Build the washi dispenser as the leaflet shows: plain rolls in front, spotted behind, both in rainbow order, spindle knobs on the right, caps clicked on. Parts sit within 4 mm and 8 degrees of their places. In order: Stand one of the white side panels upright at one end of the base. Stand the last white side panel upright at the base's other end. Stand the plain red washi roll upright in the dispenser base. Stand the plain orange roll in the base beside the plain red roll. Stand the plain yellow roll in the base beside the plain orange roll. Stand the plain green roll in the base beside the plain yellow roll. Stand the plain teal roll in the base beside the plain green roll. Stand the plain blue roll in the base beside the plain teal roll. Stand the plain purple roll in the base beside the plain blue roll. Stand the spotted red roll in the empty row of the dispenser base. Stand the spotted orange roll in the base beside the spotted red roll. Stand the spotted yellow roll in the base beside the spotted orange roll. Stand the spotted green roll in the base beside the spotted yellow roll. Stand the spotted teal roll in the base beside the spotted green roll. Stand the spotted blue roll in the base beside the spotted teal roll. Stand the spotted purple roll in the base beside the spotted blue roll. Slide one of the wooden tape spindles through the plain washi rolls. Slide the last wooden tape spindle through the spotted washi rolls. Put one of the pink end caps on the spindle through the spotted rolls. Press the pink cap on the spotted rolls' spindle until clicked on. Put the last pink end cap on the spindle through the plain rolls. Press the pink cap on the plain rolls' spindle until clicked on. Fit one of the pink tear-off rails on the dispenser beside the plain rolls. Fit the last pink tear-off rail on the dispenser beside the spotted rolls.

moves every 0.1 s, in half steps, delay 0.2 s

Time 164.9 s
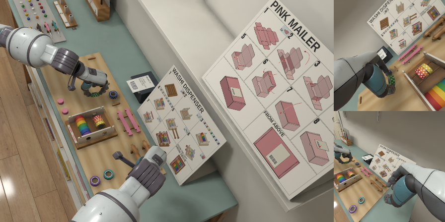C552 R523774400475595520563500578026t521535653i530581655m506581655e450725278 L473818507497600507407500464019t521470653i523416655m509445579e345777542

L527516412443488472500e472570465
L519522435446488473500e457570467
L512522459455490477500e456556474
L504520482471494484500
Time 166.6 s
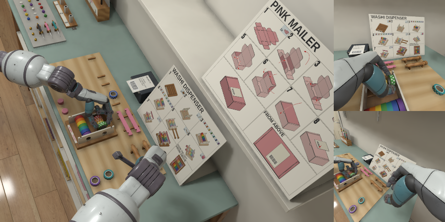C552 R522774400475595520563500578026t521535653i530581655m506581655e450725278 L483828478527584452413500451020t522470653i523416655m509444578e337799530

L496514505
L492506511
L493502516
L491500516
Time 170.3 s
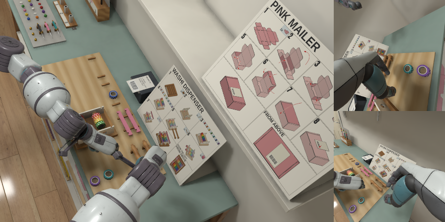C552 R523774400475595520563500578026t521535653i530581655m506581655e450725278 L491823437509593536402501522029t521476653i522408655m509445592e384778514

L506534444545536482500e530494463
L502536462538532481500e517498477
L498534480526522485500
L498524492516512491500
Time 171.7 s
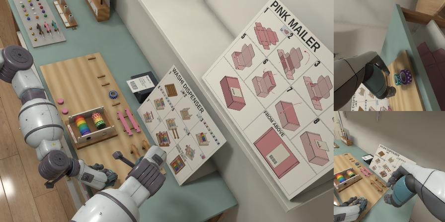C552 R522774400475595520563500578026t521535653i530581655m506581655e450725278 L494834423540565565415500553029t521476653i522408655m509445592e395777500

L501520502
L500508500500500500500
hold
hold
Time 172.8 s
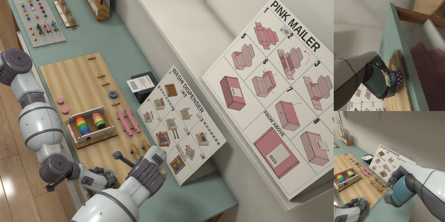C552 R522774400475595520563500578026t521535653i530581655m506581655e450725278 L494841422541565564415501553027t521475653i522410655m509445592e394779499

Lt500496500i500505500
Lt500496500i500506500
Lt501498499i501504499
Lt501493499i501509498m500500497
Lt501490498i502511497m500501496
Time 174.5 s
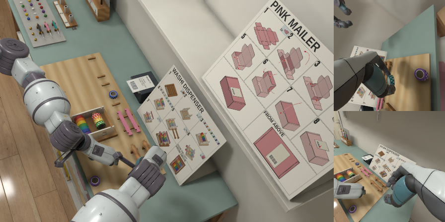C552 R523774400475595520563500578026t521535653i530581655m506581655e450725278 L492820434512591540403501525020t521470653i523415655m509445580e391775508

L480482609446460505500t501487497i502513497e412526567
L480490609445460501500e403532560
L480500605447462495500t501488498i501511498e395538554
L478510597447462491500t501490498i501509498e391544542
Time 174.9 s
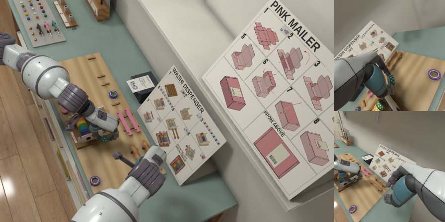C552 R522774400475595520563500578026t521535653i530581655m506581655e450725278 L488815455500600503400500496020t521470653i523416655m509444579e375779522

L480518584447460486500t501489498i501511497e391550531
L482526567448462485500t501490498i502510497
L485534547455466484500t501489498i502511497
L490532528466472484500t501487497i502513497
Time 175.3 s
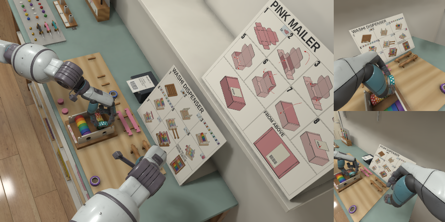C552 R522774400475595520563500578026t521535653i530581655m506581655e450725278 L484816472512593466405500468020t521470653i523416655m509444579e353787532

L495530512478482489500
L498520501490492494500
L499510498496496497500t501490498i501511498
Lt501494499i501506499m500500499
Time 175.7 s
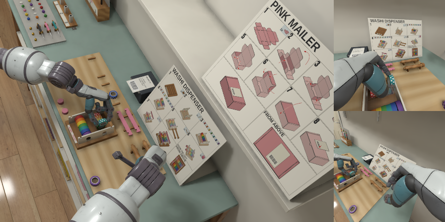C552 R522774400475595520563500578026t521535653i530581655m506581655e450725278 L483822477526582450412499453020t521470653i523416654m509444579e338797531

L500500500t501496499i501505499
Lm500500501
hold
Li500505499
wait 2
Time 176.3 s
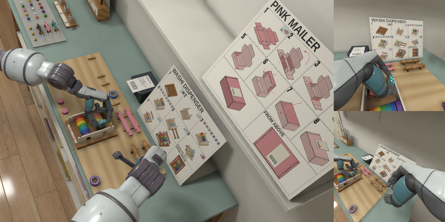C552 R522774400475595520563500578026t521535653i530581655m506581655e450725278 L483822477528582449412500452021t522471653i523415654m509444579e337799530

L502520499505500502500
L502540499508498502500
L501548497506498503500
L501538497504500503500
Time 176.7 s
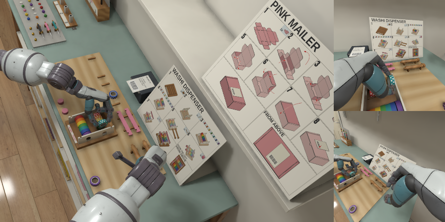C552 R522774400475595520563500578026t521535653i530581655m506581655e450725278 L483823477527583451412500452021t522471653i523415654m509444580e337799530

L500524500504500503500
L497514506
L493504513e491492509
L489502517
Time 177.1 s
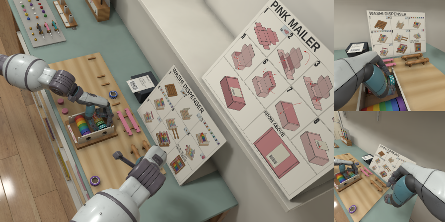C552 R523774400475595520563500578026t521535653i530581655m506581655e450725278 L483832477526585454413500451021t522471653i523415654m509444580e337801527

L490498519
L490502519497500499500
L494502517492500493500
L493506513486500492500
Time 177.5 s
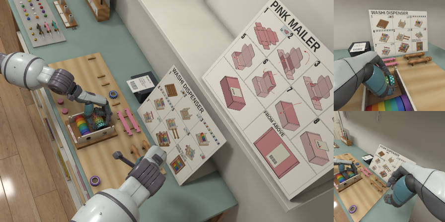C552 R522774400475595520563500578026t521535653i530581655m506581655e450725278 L481832480526585454413500451021t522471653i523415654m509444580e335800529

L496506505487500493500t500493499
Lt500494499
hold
hold
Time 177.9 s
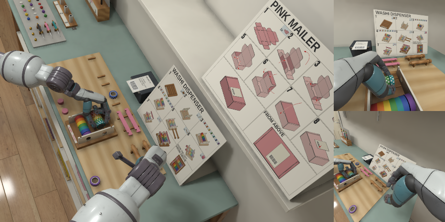C552 R522774400475595520563500578026t521535653i530581655m506581655e450725278 L480833483529580448413500451021t522471653i523415654m509444580e330801530

hold
hold
L500502500t500496500i500504500
Lt500499500i500501500
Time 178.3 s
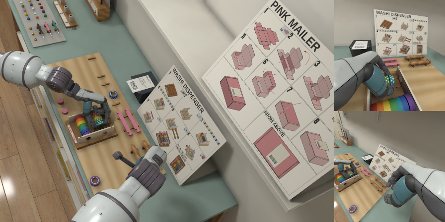C552 R523774400475595520563500578026t521535653i530581655m506581655e450725278 L480833482530580448413500451021t521471653i523415654m509444580e330801530

Lt500501500i500500499
Li500499500
L500502500t500501500i500499500
Lt500501500i500499500
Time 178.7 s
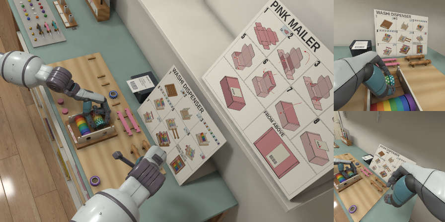C552 R522774400475595520563500578026t521535653i530581655m506581655e450725278 L480833482530580448413500451022t521472653i523414654m509444580e330801530

L500494500t500503500i499497500
L500480500t500503500
L500456500503502501500i499497500m500501503
L501438502506504503500i500498500m500501507
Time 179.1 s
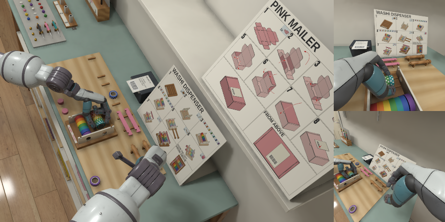C552 R522774400475595520563500578026t521535653i530581655m506581655e450725278 L480832482530580448413500451025t521474653i522412655m509444580e330801530

L506438506516510507500i500498500m500502509e533454527
L508452510526516513500m499501508
L513472523537524518500m499500506
L514490533546530518500
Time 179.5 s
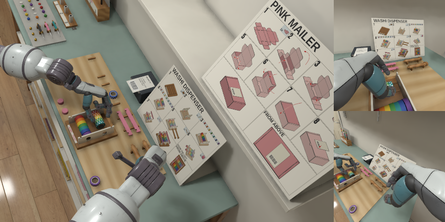C552 R522774400475595520563500578026t521535653i530581655m506581655e450725278 L481821483525585453411501455027t521475653i522409655m509446588e334796533

L517498548551532518500
L518500557553532517500m500500501
L518500565554532511500
L518506570554532507500e531450515
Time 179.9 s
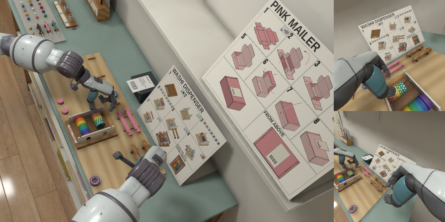C552 R523774400475595520563500578026t521535653i530581655m506581655e450725278 L483820492506598480403501475028t521475653i522408655m508446592e345784538

L518510574555532504500
L517512575556530501500
L514516570555530499500
L511522565554530495500
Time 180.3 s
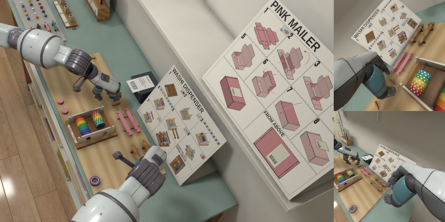C552 R522774400475595520563500578026t521535653i530581655m506581655e450725278 L486821509501598519400502499028t521475653i522408655m508446592e353773541

L510524556554532491500
L505532545553532489500
L501536531548530487500
L499538519541524487500e476516502
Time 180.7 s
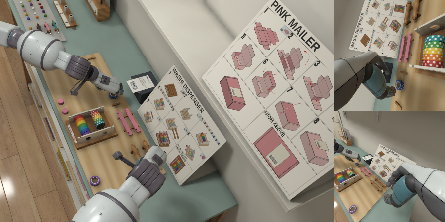C552 R523774400475595520563500578026t521535653i530581655m506581655e450725278 L489825523513583554402501521028t521475653i522408655m508446592e352771542

L500532509529516491500
L499524503515510494500
L499514498505506497500
L500504500502502499500
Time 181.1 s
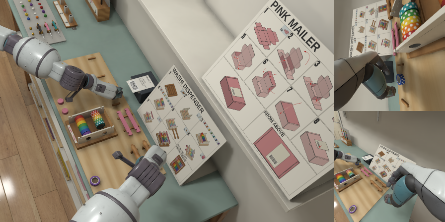C552 R522774400475595520563500578026t521535653i530581655m506581655e450725278 L490831528528566570407501536028t521475653i522408655m508446592e347773543

hold
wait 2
L500510500
L500520500502500499500
L500532500
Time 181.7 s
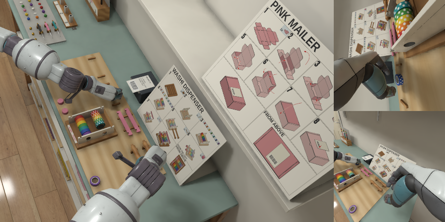C552 R522774400475595520563500578026t521535653i530581655m506581655e450725278 L490832528529564571407501537028t521475653i522408655m508446592e347774543

L500534500503500501500
L500530500
L500518500
L498510501
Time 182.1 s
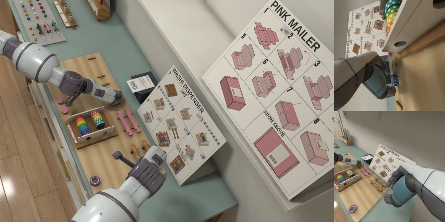C552 R522774400475595520563500578026t521535653i530581655m506581655e450725278 L490838528529564571407501537028t521475653i522408655m508446592e347778541

hold
hold
hold
hold
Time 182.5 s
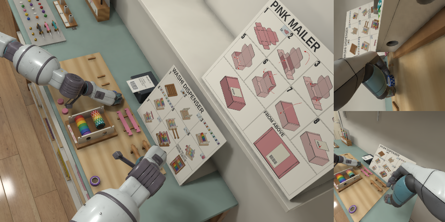C552 R523774400475595520563500578026t521535653i530581655m506581655e450725278 L490841528529563572407500537028t521475653i522408655m508446592e347779540

Lt500497500i500503500
Lt500496500i500505500
Lt500496500
Lt500496500i500505500
Lt500497500i501505500
Lt500501500i500501500
Lt501496499i501505499m500500499
Lt501490498i501510498m500500496
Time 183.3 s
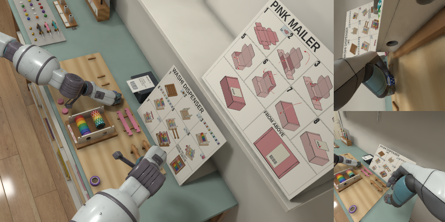C552 R522774400475595520563500578026t521535653i530581655m506581655e450725278 L490840528529563572407500537021t521471653i522413655m508446592e347779540

Lt501486497i502513497
Lm500500496
L500496500t501486498i502514497m500500496
L500490500m500500496
